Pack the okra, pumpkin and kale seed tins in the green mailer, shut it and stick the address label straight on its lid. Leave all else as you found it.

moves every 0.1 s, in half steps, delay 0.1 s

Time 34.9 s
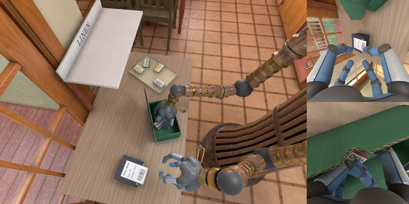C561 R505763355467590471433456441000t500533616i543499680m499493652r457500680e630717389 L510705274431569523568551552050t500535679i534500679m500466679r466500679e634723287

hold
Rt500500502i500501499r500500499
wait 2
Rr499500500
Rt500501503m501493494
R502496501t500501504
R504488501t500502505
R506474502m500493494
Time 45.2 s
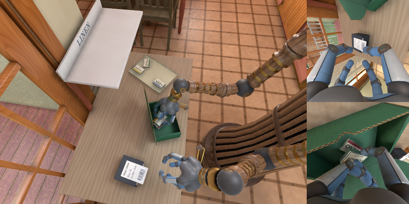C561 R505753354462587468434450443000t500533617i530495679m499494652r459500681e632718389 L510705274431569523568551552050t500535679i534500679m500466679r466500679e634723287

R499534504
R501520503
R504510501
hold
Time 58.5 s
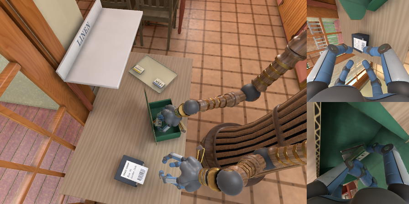C561 R505756354445583509418444513000t500533617i549501680m500493651r450499680e640720382 L510705274431569523568551552050t500535679i534500679m500466679r466500679e634723287

R503498503
hold
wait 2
Rt500501504i509500500m500493494r491500500
Rt500501505i508500500
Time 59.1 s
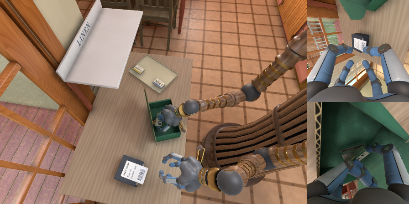C561 R505756354445583509418444513000t500533616i549501680m500493651r450499680e640720382 L510705274431569523568551552050t500535679i534500679m500466679r466500679e634723287

Ri508500499r491500500
Ri506500500r496500500
Rt500501505i502500499r500501499
Rt500501502i500499500
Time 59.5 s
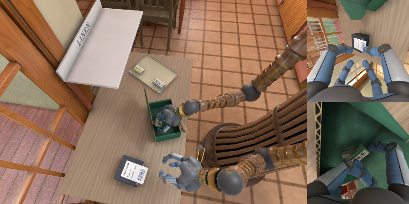C561 R505756354445583509418444513000t500533617i557501679m500493651r441499680e640720382 L510705274431569523568551552050t500535679i534500679m500466679r466500679e634723287

Rm500493495
Rt500500502
hold
Rt500501503m501493494
Rt500501504m501493494
Rt500501505
Rt500501505
R504490501
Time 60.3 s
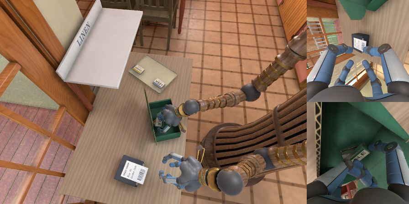C561 R505756354445583509418444513000t500533616i558500679m500493652r443500679e640720382 L510705274431569523568551552050t500535679i534500679m500466679r466500679e634723287

R506480502
R508464503
R511450504
R511444504500502500500
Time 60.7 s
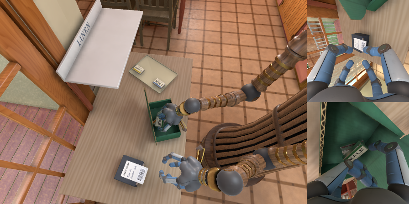C561 R506750355445583509418444513000t500534616i558500679m500494652r443500679e640720382 L510705274431569523568551552050t500535679i534500679m500466679r466500679e634723287

R511446504
R508458503
R506474502
R504488501
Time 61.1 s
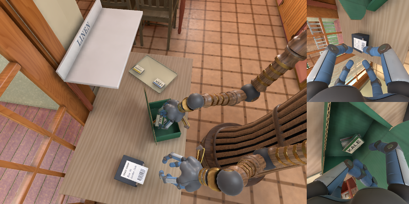C561 R508740355445583509418444513000t500534616i558500679m500494652r443500679e639719381 L510705274431569523568551552050t500535679i534500679m500466679r466500679e634723287

hold
Rt500500505
Rt500500506
R503498503t500488527i497500500m500520519r502500500 Lt500497500i498500500m500502500r502500500
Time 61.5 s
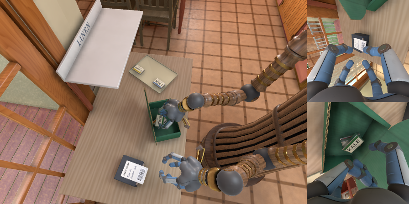C561 R508739355445583509418444513000t500533617i558500679m500494652r443500679e638719381 L510705274431569523568551552050t500535679i534500679m500466679r466500679e634723287

R501490509494500500500t500447559i491500500m500534527r508500500 L500500506500506500500t500494500i496500500m500504500r504500500
R500482519487500500500t500439560i487500499r512500500 L497500514498512499500i495500500m500504500r504500500
R497470533479502499500i487500500r512500500 L492502523499520497500t500496500i495500500m500505500r505500500
R495462543471502498500t500480510i488500500r512500500 L490502528499528497500t500497499i497500499m500503499r503500499
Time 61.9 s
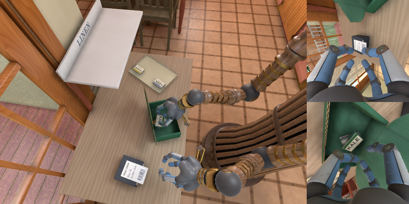C561 R508737357445583504418445517022t500483674i548500679m500525678r451500679e638719382 L510706276433569527572551547041t500530679i531500679m500469679r469500679e632723289

R493456549465502496500i488500500r512500500 L487502531499534497500t500493497i491500496m500509496r509500496
R492454550465502496500i487500500r512500500 L486504533497534497500t500499500i499500500m500501500r501500500
R493454549465502498500i489500500r512500500 L487504531497534497500t500497498i495500498m500505498r505500498
R495456549465502498500t500502499i498500499m500497499r501500499 L488502532499534497500t500495498i492500497m500508497r508500497
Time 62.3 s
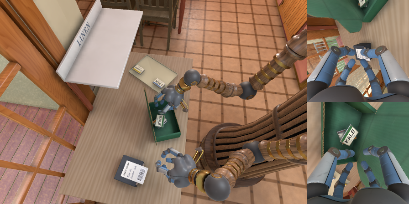C561 R506727367447583484417453532035t500472679i534500679m500527679r465500679e635719385 L507707284443571542582550527031t500525678i525500677m500474677r474500677e621719295

R495456549465502496500t500500499i496500500m500501500r505500500 L487502531499534497500t500502501i502500502m500498502r498500502
R494456547467502497500i497500500m500501500 L487502531499532497500i505500503m500495503r495500503
R494462540471502498500t500499500 L488502528499528497500e458482498
R494466534474500497500 L489500524498524499500t500502501e472492471
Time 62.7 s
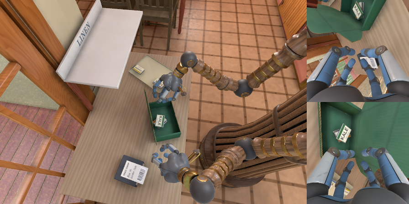C561 R504718376448578464417465544035t500473678i529500679m500528679r471500679e630717388 L504708291457572554587549505033t500526678i526500678m500474678r474500678e610714298

R495470530476500496500 L493500521498522499500e482498449
R496470524477502494500 L493502519498522499500e485500441
R494468521478502490500 L493502521501522498500e482496445
R493466521479500488500 L492504523501522498500e480494450
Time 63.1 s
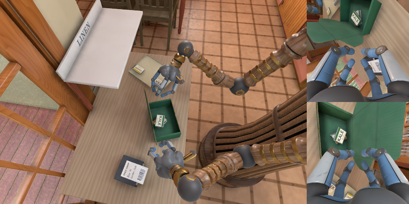C561 R503711382451572451417477550036t500472678i528500679m500528679r472500679e624715390 L502709296468574559587547488035t500527679i527500679m500472679r472500679e605713289

R489462519476500485500 L493502519500518500500e482494462
R486458514473500480500 L496500511500512500500e486494474
R486456510475500476500 L500498506
R485458505477500475500
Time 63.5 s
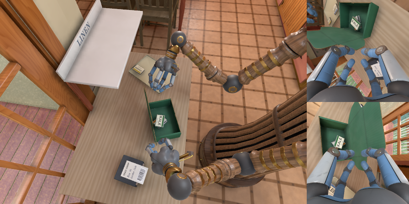C561 R500703385460567438415498553036t500472678i528500679m500528679r472500679e612708391 L500710299476575562586546478035t500527679i527500679m500472679r472500679e602712280

R483462505477498475500e437454516
R479466505477498475500e448460545
R476470506477498475500e455464560
R474474508475500474500e458464557
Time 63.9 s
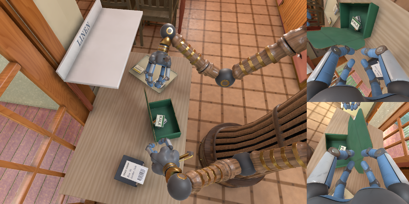C561 R496695385474562426417524550036t500472678i528500679m500528679r472500679e599699395 L500710299476574562586546478035t500528679i527500679m500472679r472500679e602712280

R469478508475500474500e458458546
R466482507477500477500e454452539
R464482504477500477500e454448532
R466484505480500478500e459450532 L503498499500502500500
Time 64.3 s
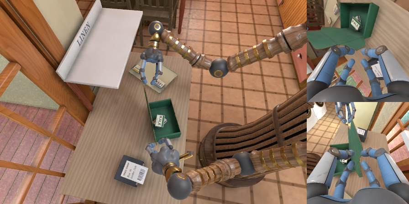C561 R488690386486551415424549542036t500472678i528500679m500528679r472500679e590690406 L500710299476574562586546478035t500528679i527500679m500472679r472500679e602712280

R477488505485500484500e470460530
R488492504491500490500e484474522
R497496503 L504498501
R503498499
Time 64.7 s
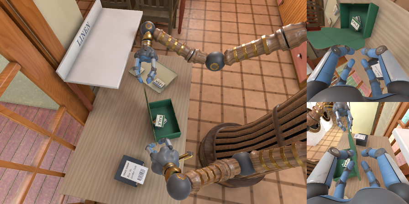C561 R483688387492543410430561536036t500472678i528500679m500528679r472500679e584682411 L500710299476574563586546477035t500528679i527500679m500472679r472500679e602712280

hold
hold
hold
hold
L501498503
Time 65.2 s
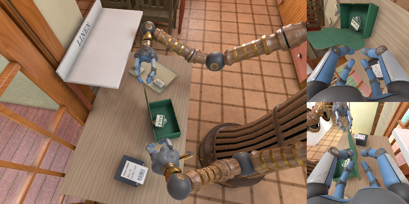C561 R484688387491543410430561536036t500472678i528500679m500528679r472500679e584682411 L500710299476574563586546477035t500528679i527500679m500472679r472500679e602712280

L503496503
hold
hold
R505502493498498499500i499500500m500499500r502500500 L500506506t500499500i499500500m500501500r501500500
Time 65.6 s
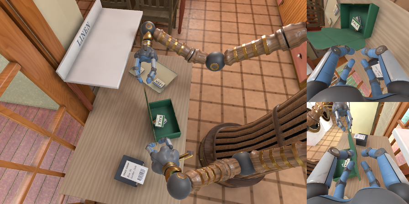C561 R484688387491543410430561536036t500472678i528500679m500528679r472500679e584683411 L500709300476574563586546477035t500528679i527500679m500472679r472500679e602712280

R505506485498496499500t500504501i495500500m500495500r505500500e497494509 L498512516t500495500i495500500m500505500r505500500
R506512472501492498500r505500500e497492514 L497520526
R504516465501490496500t500505500i494500500m500495500r506500500e493488514 L495526532499500502500t500495500i495500500m500505500r505500500
R503518461501490496500t500506500i494500500m500494500r506500500e490486511 L494530534t500495500i495500500m500505500r505500500
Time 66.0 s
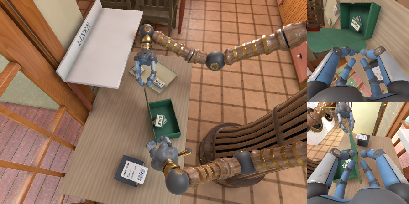C561 R484690382496543410429562533029t500476679i524500679m500524679r476500679e584682412 L499713304477574563586546477027t500523679i523500679m500476679r476500679e603713281

R503516463501490496500t500506500i494500500m500494500r506500500e490482511 L497528533t500495500i495500500m500505500r505500500
R504512472501492496500t500505500i494500500m500494500r506500500e488482510 L498520525t500495500i495500500m500505500r505500500
R503508480t500506499i494500499m500494499r506500499e489486507 L498512516t500495500i494500500m500506500r506500500
R504502489500498500500t500506499i494500499m500494499r506500499e492488504 L501506509t500495500i494500500m500506500r506500500
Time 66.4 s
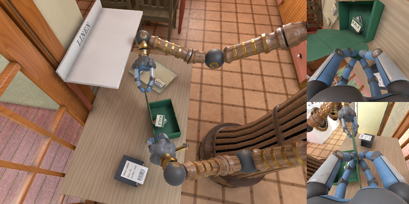C561 R484694375503545411429564529015t500483679i517500680m500518679r483500680e583681414 L498719310476574562585547477016t500517679i518500679m500482679r482500679e606714283

Rt500501500i494500500m500497500r506500500 Lt500495500i500500499m500506500r501500500
Rt500499500i499500500m500500499r505500500 L504500501t500494500m500506499r500500499
Rt500501500i498500499m500497499r501500499 Lt500498499
Rt500510495i486500491m500485492r512501492 Lt500492494i486499493m500513492r516501492
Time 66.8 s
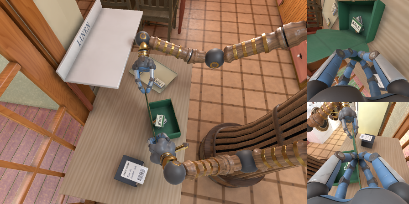C561 R485694374504544411429564529012t500484679i514500680m500516679r487500680e583680415 L498719311476574562585547477006t500512680i517500679m500487680r483499679e606714283

Rt500518490i474500483m499473484r524501484 Lt500484489i474500485m500525483r528501484
Rt500523485i467499476m499467477r532500477 Lt500478484i467500478m500533475r534501476
Rr530500477 Lm500531477r532501478
Rr529501478 Lt500479486i470499480
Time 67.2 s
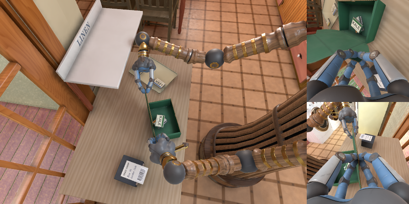C561 R485694374504544410428564528005t500488678i511501678m501513678r490499678e583680415 L498719311476574562585547477002t500510678i512501677m499489678r487499678e607714283

Li471499480
hold
R504496501
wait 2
R506496502498500506500 Li471498480r530502479
R509496503498498512500 L503498499501500498500
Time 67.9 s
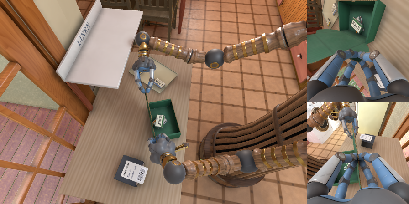C561 R485694374504544410428563528005t500488678i511501678m501513678r490499678e583680414 L498719311476574563585547477002t500510678i512501677m499489678r487499678e607714283

R515498505496496522500
R519500505495496532500 L501498498501500498500
R521502506495496537500i469497477m498470478 L503498499501500496500
R521502506495494537500 L503498499499500496500
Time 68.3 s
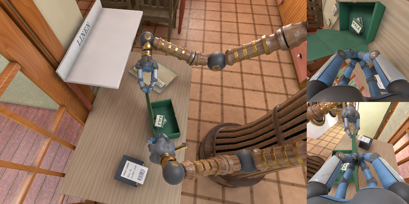C561 R487694375498542409417549525004t500488678i511501678m500512678r489499678e587686414 L498719311478574563586546477001t500510678i512501677m500489678r487499678e606714283

R521504506495494537500 L501498498499500496500i470498479m500531477r530504479
R519506505495496537500
R519508505495496537500i469496477m500471479r530503478 L501498498501498496500
R519510505495496537500i469495477r530504478 L503498499501498496500
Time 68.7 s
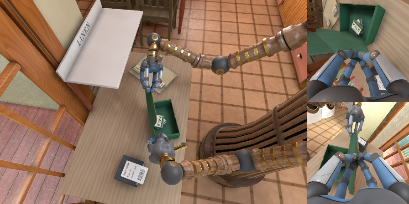C561 R491695375490538408405525520003t500488678i511501678m499511678r489498678e595694414 L498719311480575563587543477001t500510678i512502677m500490678r487499678e604713283

R518512504497496537500r530505478 L503498499501500496500t499479486i470496478
R518514504497496537500 L501498498499500496500
R516516504497496537500i469494477m501472480 L501498498499500496500
R515518505497498537500 L501498498501500496500t499479486r529505480
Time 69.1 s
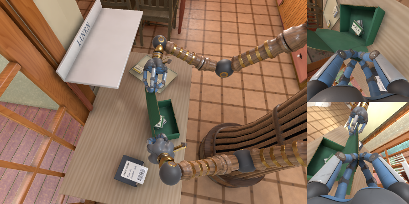C561 R494697376484532407401499517003t500488678i511501678m499511678r489498678e602700413 L498719311482575564588541477001t500510678i512502677m500490678r487498678e603713283

R513518505497498537500 L501498498501498496500
R513520505499498538500 L501498498499498496500
R513520505500500536500i469494477r530506478 L503498499500500494500t499479486i469495478m499530478r529506480
R511520504498500535500m500473480
